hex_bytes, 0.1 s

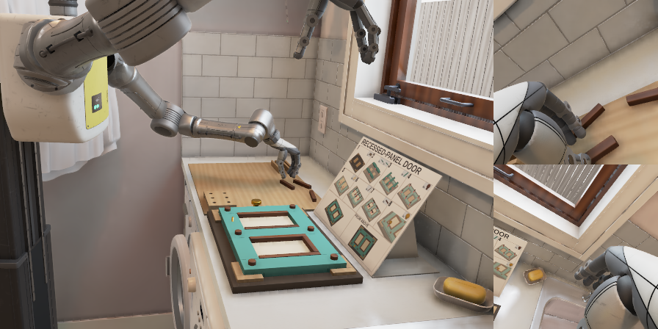R 156 32 841, 0 100 0, 100 0 -5, 104, tips 9 -10 133, 25 112 135, 7 113 135, -11 113 131. L 178 503 1610, 5 100 2, -90 5 -43, 20, tips 16 -33 134, 24 -69 136, 7 -68 135, -11 -69 131. Base. Camera 560, 1 28 96, 100 -5 0

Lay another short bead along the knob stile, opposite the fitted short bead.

800800800800800800000800800800800800800800800800800800800801802853800800800CF0800800800800800800800800800800800800800800800
